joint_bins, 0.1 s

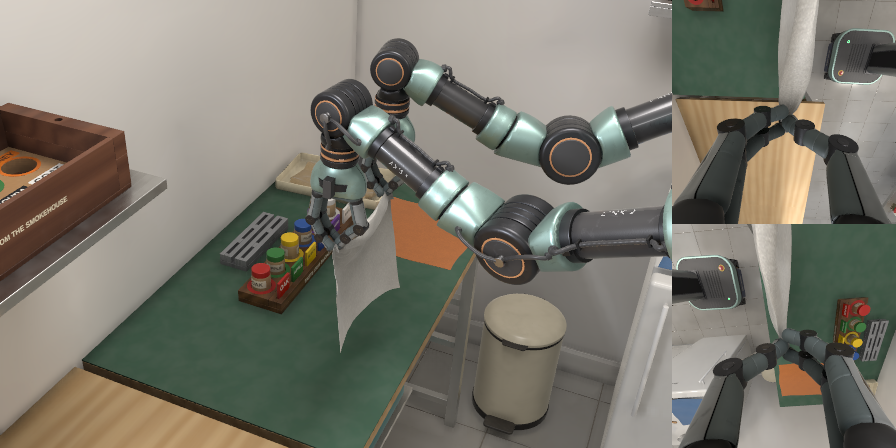R joints 53 -17 62 -11 -115 9, 628 -89 384, 1 0 -100, 100 0 1, 0, tips 0 -4 142, 12 6 145, -12 5 145. L joints 53 -16 63 -10 -115 8, 632 107 385, 2 0 -100, -100 0 -2, 0, tips 0 7 142, 12 -3 145, -12 -5 145. Torso joints 942. Base. Camera 166 1082 1106, 36 -76 -54, -90 -44 2

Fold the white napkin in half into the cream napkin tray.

128 128 128 128 128 128 0 128 128 128 128 128 128 128 128 128 128 128 128 128 128 128 0 128 128 128 128 128 128 128 128 128 128 136 124 126
